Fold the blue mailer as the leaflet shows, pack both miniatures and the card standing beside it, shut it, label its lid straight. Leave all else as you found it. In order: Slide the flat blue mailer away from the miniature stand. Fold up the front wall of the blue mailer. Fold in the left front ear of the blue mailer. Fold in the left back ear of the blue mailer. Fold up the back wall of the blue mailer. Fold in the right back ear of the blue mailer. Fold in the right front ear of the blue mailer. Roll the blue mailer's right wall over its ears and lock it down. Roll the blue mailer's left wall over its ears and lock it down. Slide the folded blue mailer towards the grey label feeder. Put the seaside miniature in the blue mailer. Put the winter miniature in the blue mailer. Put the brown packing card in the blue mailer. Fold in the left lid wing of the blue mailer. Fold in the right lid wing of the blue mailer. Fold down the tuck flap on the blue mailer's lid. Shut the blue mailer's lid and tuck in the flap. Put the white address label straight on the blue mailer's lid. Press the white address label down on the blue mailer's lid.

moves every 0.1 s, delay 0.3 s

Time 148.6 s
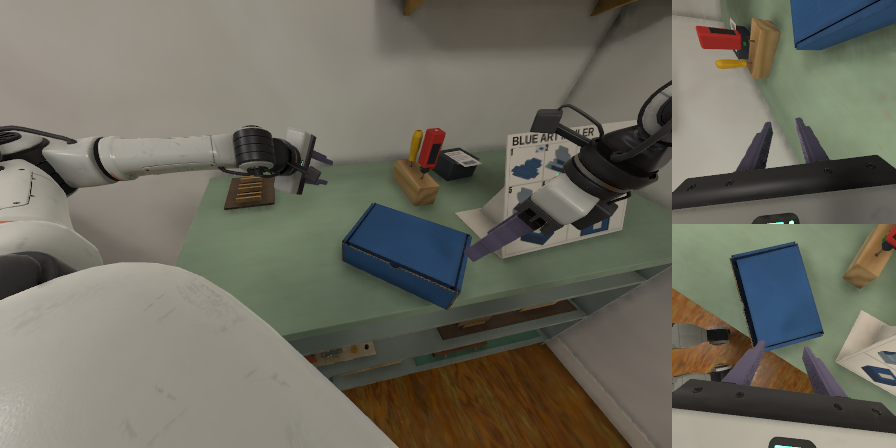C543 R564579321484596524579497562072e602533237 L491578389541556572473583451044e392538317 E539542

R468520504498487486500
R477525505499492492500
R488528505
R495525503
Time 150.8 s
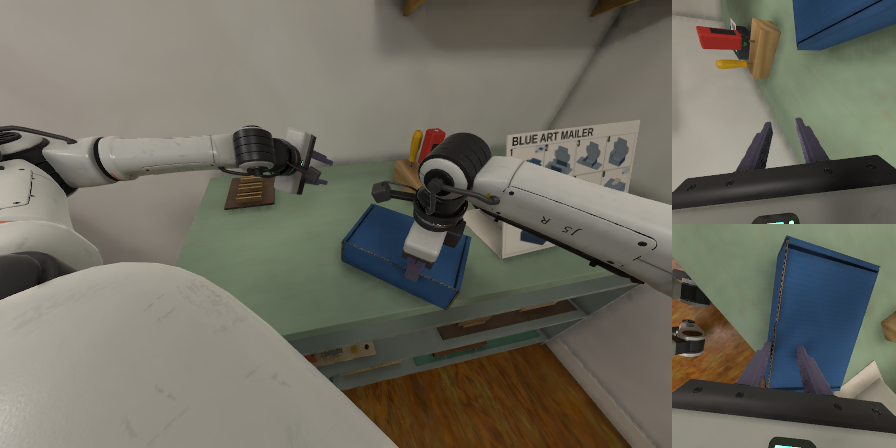C543 R541598324512597520549477584048e582534255 L491578389541556572473583451044e392538318 E539542

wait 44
R498501499498501501515
R498494498
R499486498
R503478497
R514472494500502503500
R526469493500504505493
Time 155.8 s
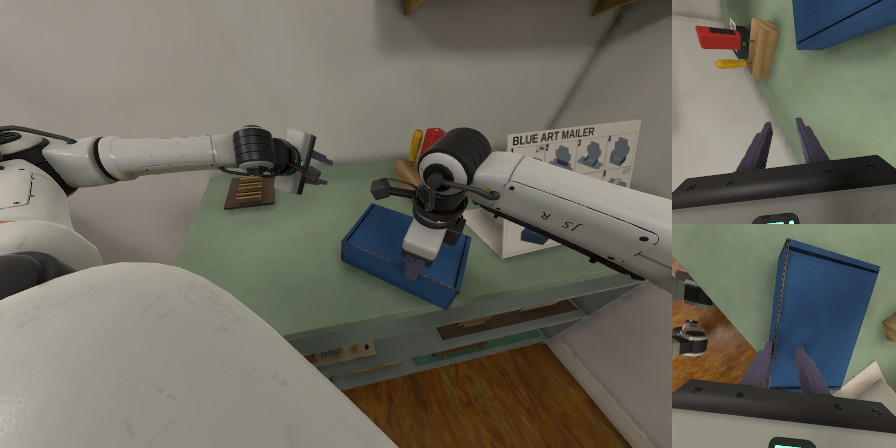C543 R540596323511598518550478584050e582533255 L491578389541556572473583451044e392538317 E539542

R531476494501509510500
R531485495502514514487
R530490496502516516500
R529491497502516516481
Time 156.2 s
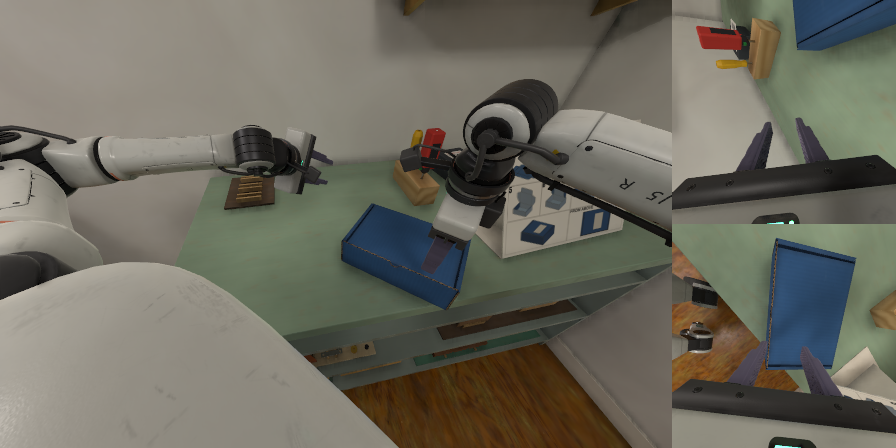C543 R548584321506598518555481581063e587528251 L491578389541556572473583451044e392538317 E539542

R529491498503516515500
R530491497503516515493
R530490497503515516500
R528491498502514515500
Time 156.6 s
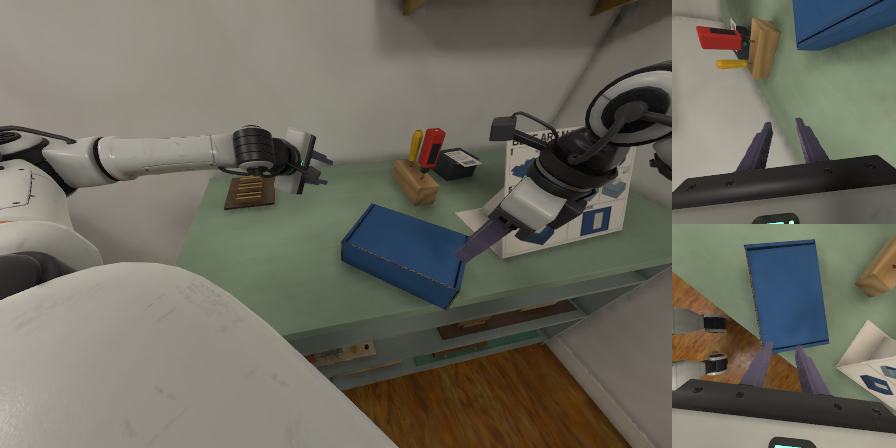C543 R561578320487597523576495565043e600531240 L491578389541556572473583451044e392538317 E539542

R517495499501509509500
hold
hold
hold
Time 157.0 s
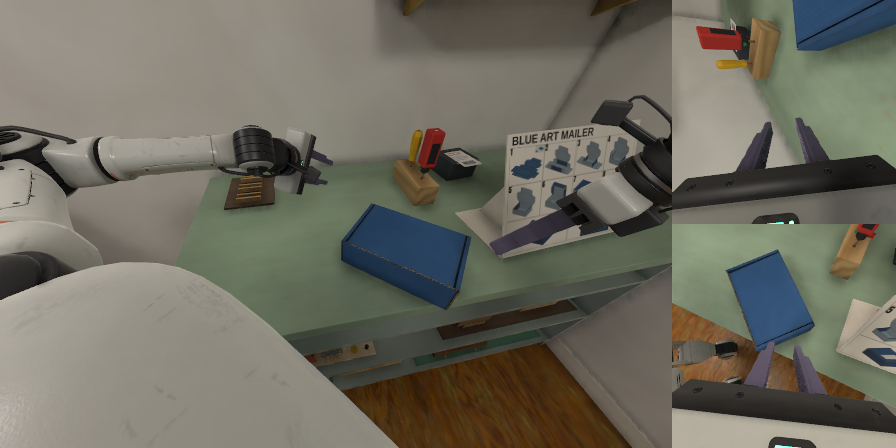C543 R574575319472591531588511546036e608536229 L491578389541556572473583451044e392538317 E539542

B500500499
B502500491
B507500477
R502500500 L502500500 B511500461
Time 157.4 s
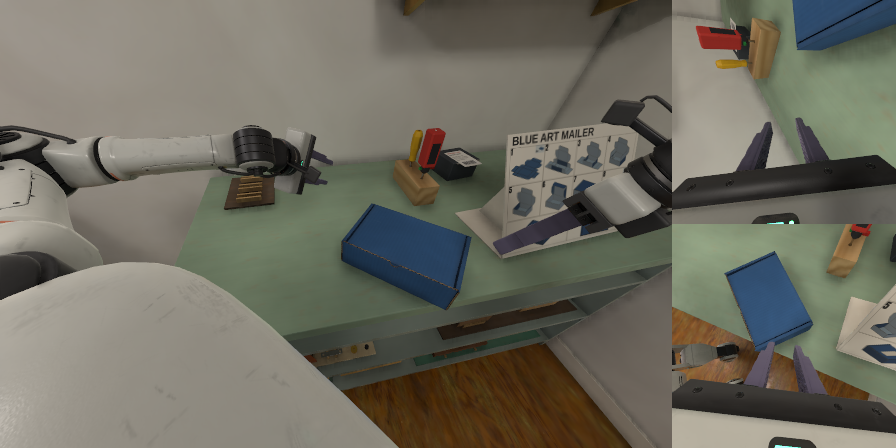C543 R574574319472591531588512545036e609537228 L491578389541556572473583451044e392538317 E539542

B515499447
R501500499 L502500500 B517499438
B518499435
B517499436
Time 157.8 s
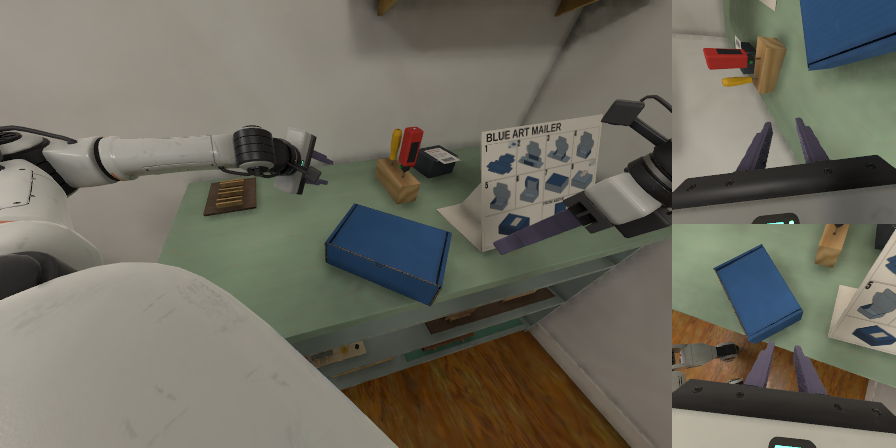C543 R574574318472591531588512545036e608536230 L492578389541556572473583451044e390538314 E539542

R500500500 B516499441
B513499451
B510499464
R499500500 B505500480
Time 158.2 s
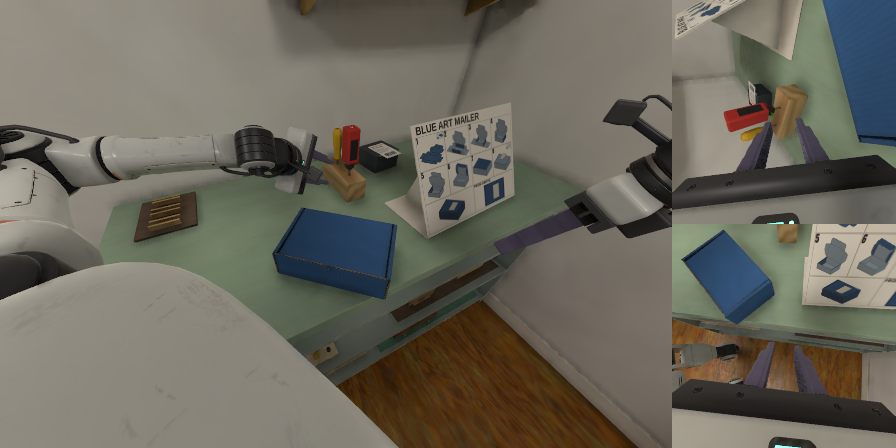C543 R574574318472591531588512545036e608536230 L492578389541556572473583451044e390538315 E539542

L498500500
R498500501 L497500500
hold
R500500500
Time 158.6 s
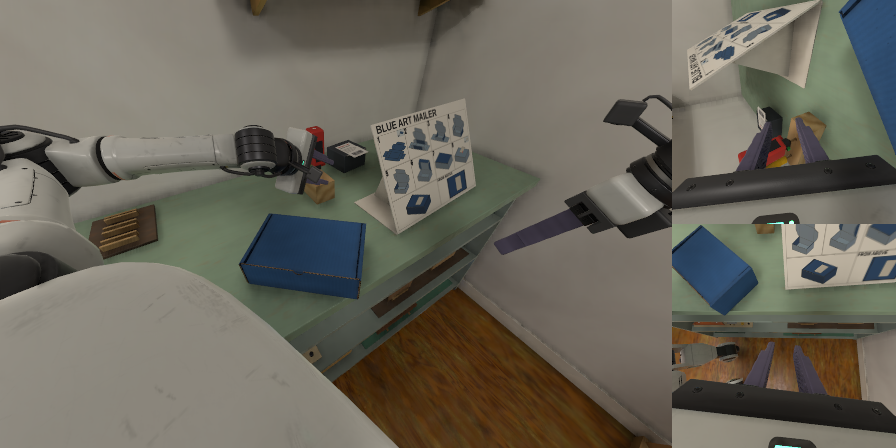C543 R574575318471591531588512545036e609537228 L492578389540556572473583451044e392538318 E539542

hold
hold
hold
L515510511500503499500
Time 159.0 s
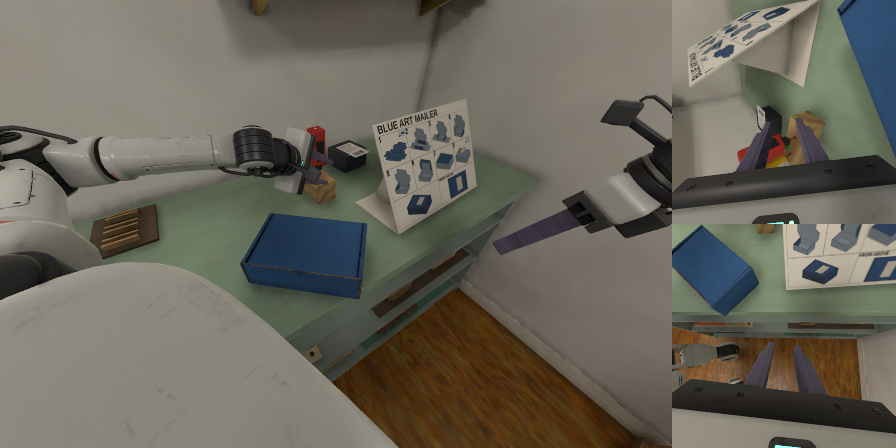C543 R574574319472591531588512545036e609537228 L491578389541556572473583451044e392538317 E539542

L530520523501507498500
L535524527501507498500
L534521527501507497500
L532520527502506497500
L529520529503504498500
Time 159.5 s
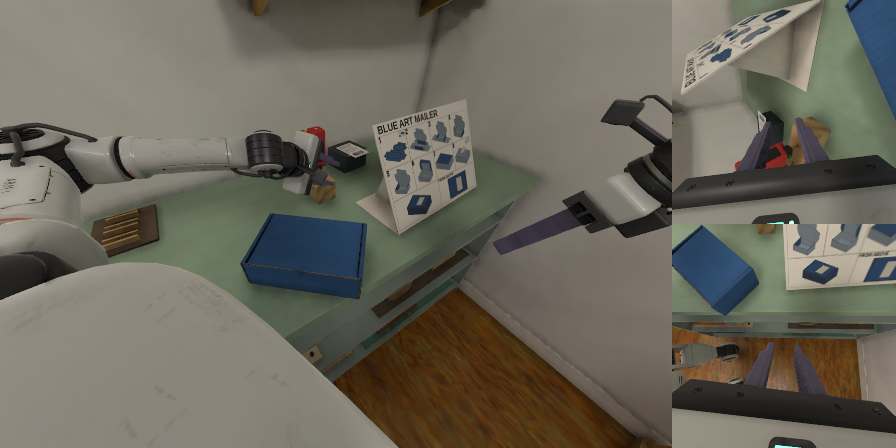C543 R574574319472591531588512545036e609536228 L498583395545555570472584453044e397538322 E539542

L527518531503502498500
L525516532502500497500e533506516
L521513533502497497500
L517509535502495497500
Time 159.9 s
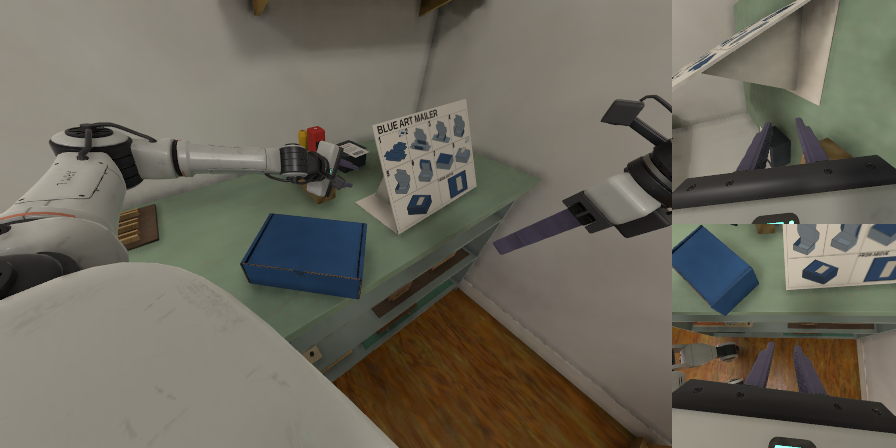C543 R574574319472591531588512545036e609536228 L512592407552552568471586458044e410541331 E539542

L512507534502493496500
L509504533501491496500
L505500532501489496500
L501496532501488495500
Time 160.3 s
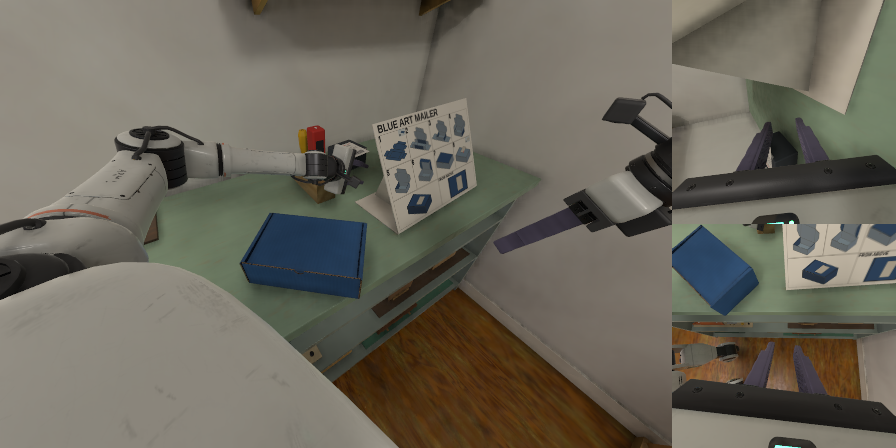C543 R574574319472591531588512545036e609536228 L521597422552548571476588459044e424544337 E539542

L497494530500487495500
L494490527500486495500
L490487523499485495500
L488487519499486496500
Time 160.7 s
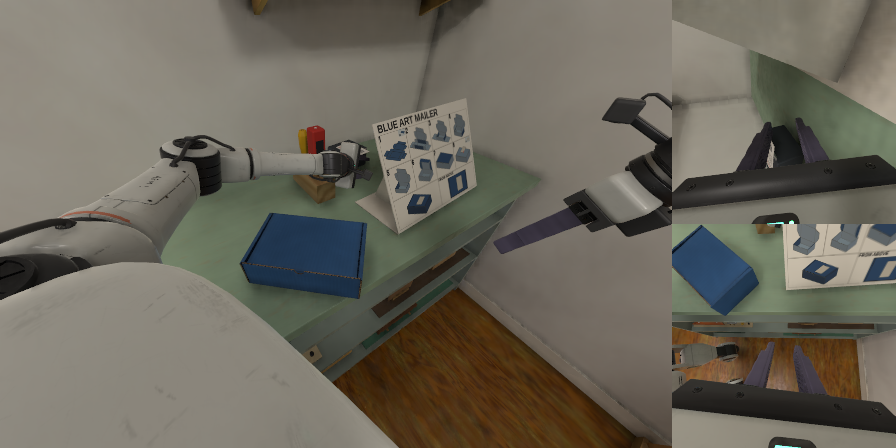C543 R574574319472591531588512545036e609536228 L524598436544543579488590457044e436549339 E539542

L492492511500491498500
L498497503
hold
hold
